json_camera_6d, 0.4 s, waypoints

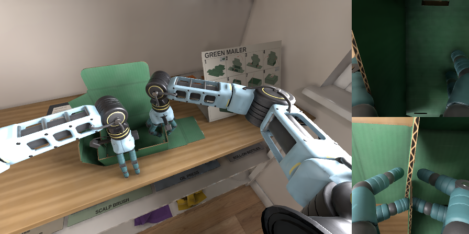R -54 57 598, -2 68 73, -93 25 -25, 17, tips 18 -16 129, 19 17 123, -19 6 107, -19 -6 107. L -169 143 536, 0 71 71, -31 -67 67, 112, tips 19 66 131, 19 -67 131, -19 -66 131, -19 66 131. Base. Camera 493, 0 -71 -70
{"right": {"position": [-0.054, 0.057, 0.598], "rotation": [0.355, 0.685, -0.636, -0.935, 0.248, -0.254], "gripper": 0.017, "thumb": [0.018, -0.016, 0.129], "index": [0.019, 0.017, 0.123], "middle": [-0.019, 0.006, 0.107], "ring": [-0.019, -0.006, 0.107]}, "left": {"position": [-0.169, 0.143, 0.536], "rotation": [-0.951, 0.215, -0.222, -0.309, -0.672, 0.673], "gripper": 0.112, "thumb": [0.019, 0.066, 0.131], "index": [0.019, -0.067, 0.131], "middle": [-0.019, -0.066, 0.131], "ring": [-0.019, 0.066, 0.131]}, "base": [0.000, 0.000, 0.000]}

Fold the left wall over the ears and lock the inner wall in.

{"right": {"position": [-0.054, 0.058, 0.599], "rotation": [0.356, 0.680, -0.641, -0.934, 0.250, -0.254], "gripper": 0.039, "thumb": [0.018, -0.027, 0.131], "index": [0.019, 0.029, 0.125], "middle": [-0.019, -0.012, 0.089], "ring": [-0.019, 0.012, 0.090]}, "left": {"position": [-0.170, 0.147, 0.541], "rotation": [-0.952, 0.212, -0.223, -0.307, -0.651, 0.694], "gripper": 0.112, "thumb": [0.018, 0.065, 0.132], "index": [0.019, -0.066, 0.132], "middle": [-0.019, -0.066, 0.131], "ring": [-0.019, 0.066, 0.131]}, "base": [0.000, 0.000, 0.000]}
